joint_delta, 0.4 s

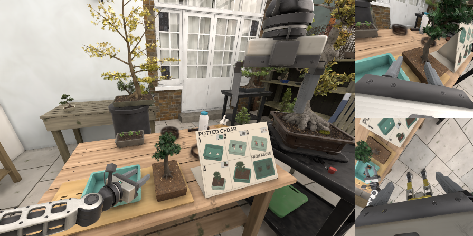R joints 141 4 -122 60 -35 98 -135, 454 -38 486, 0 0 -100, 0 -100 0, 110. L joints -13 69 -22 119 143 31 99, 465 333 134, 96 -8 -28, -9 -100 -1, 57. Torso joints 420. Base. Camera 126 34 568, 86 34 -39, 37 -93 0

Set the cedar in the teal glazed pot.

R500501500502500499500500 L659194372466445823312500 B500500500
